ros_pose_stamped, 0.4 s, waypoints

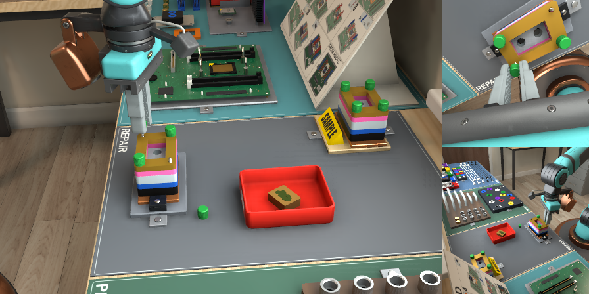R 479 291 93, 0 -1 -100, 14 -99 1, 14. Camera 851 -328 506, -31 78 -55, 94 35 -3
pose: {position: {x: 0.4794, y: 0.2909, z: 0.0930}, orientation: {x: 0.998, y: 0.070, z: -0.001, w: 0.003}}
gripper: {position: 0.0137}

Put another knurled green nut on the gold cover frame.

pose: {position: {x: 0.4794, y: 0.2904, z: 0.0885}, orientation: {x: 0.998, y: 0.070, z: 0.000, w: 0.003}}
gripper: {position: 0.0000}
